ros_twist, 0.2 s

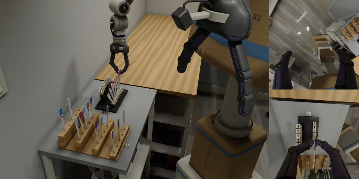R 164 -567 144, 6 11 -99, -71 71 3, 1, tips 0 -7 146, 0 10 146. L 368 178 536, 0 0 -100, 0 -100 0, 126, tips 0 75 146, 0 -74 147. Base. Camera 672 441 770, -43 -72 -54, -87 50 2

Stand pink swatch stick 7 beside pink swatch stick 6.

right_twist: {linear: {x: 0.002, y: -0.003, z: -0.002}, angular: {x: 0.00, y: 0.00, z: 0.00}}
right_gripper: {position: 0.013}
right_thumb: {thumb_x: 0.000, thumb_y: -0.031, thumb_z: 0.001}
right_index: {index_x: 0.000, index_y: 0.023, index_z: 0.002}
left_twist: {linear: {x: 0.002, y: -0.002, z: 0.000}, angular: {x: 0.00, y: 0.00, z: 0.00}}
left_gripper: {position: 0.126}
left_thumb: {thumb_x: 0.000, thumb_y: 0.000, thumb_z: 0.000}
left_index: {index_x: 0.000, index_y: 0.000, index_z: 0.000}
cmd_vel: {linear: {x: 0.000, y: 0.000}, angular: {z: 0.00}}
